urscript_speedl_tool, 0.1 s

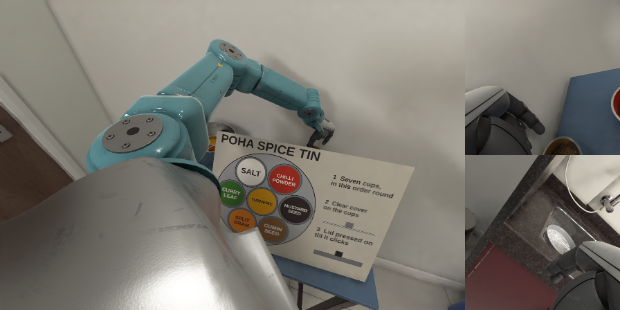R 519 400 -411, 0 100 -1, 90 0 -44, 96, tips 15 -12 123, 21 106 124, 4 106 125. L 322 480 532, 0 100 0, -88 0 -47, 40, tips 15 -9 125, 15 -85 125, 6 -43 74. Base. Head 68 45. Camera 1399, 0 71 71, 100 0 0

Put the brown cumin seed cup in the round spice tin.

speedl(in_tool([0.000, 0.000, 0.000, 0.00, 0.00, 0.00]), a=5) # right
rq_move(0) # right
set_thumb([0.000, 0.000, 0.000]) # right
set_index([0.000, 0.000, 0.000]) # right
set_middle([0.000, 0.000, 0.000]) # right
speedl(in_tool([0.000, 0.000, 0.000, 0.00, 0.00, 0.00]), a=5) # left
rq_move(147) # left
set_thumb([0.000, 0.000, 0.000]) # left
set_index([0.000, 0.000, 0.000]) # left
set_middle([0.000, 0.000, 0.000]) # left
set_base([0.000, 0.000, 0.00])
set_head([0.00, 0.00])
